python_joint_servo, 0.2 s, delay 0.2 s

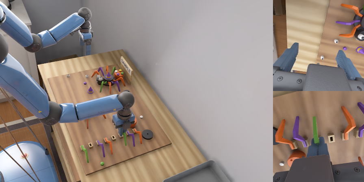R joints 10 18 81 0 -100 82, 543 -298 68, 0 0 -100, -100 3 0, 6. L joints 10 25 89 0 -114 -10, 565 302 166, 0 0 -100, 0 -100 0, 94. Torso joints 700. Camera 117 -1018 1119, 40 62 -67, 88 -45 12
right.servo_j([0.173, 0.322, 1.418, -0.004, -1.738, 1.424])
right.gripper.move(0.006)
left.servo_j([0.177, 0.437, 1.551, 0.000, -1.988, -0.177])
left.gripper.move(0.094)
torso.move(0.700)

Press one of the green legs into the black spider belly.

right.servo_j([0.021, 0.176, 1.711, -0.006, -1.893, 1.870])
right.gripper.move(0.000)
